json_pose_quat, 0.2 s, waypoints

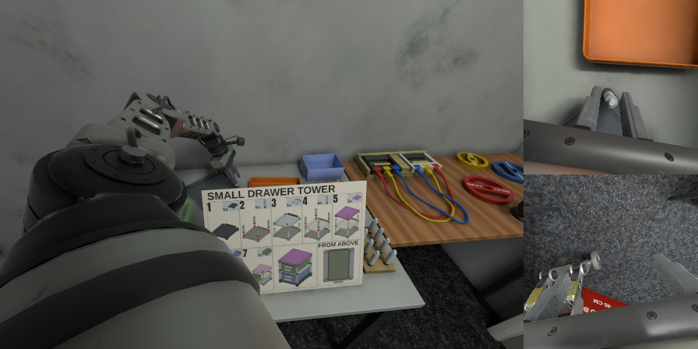R 359 -428 353, 0 0 -100, 0 -100 0, 110. L 345 631 66, 27 -26 -93, -69 -72 0, 26. Base. Head 56 40. Camera 88 70 592, 43 63 -64, 83 -56 0
{"right": {"position": [0.359, -0.428, 0.353], "rotation": [0.000, 1.000, 0.000, 0.001], "gripper": 0.110}, "left": {"position": [0.345, 0.631, 0.066], "rotation": [0.070, 0.911, -0.367, 0.176], "gripper": 0.026}, "base": [0.000, 0.000, 0.000], "head": [0.976, 0.697]}

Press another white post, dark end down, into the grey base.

{"left": {"position": [0.346, 0.629, 0.081], "rotation": [0.076, 0.899, -0.395, 0.174]}, "head": [0.974, 0.697]}
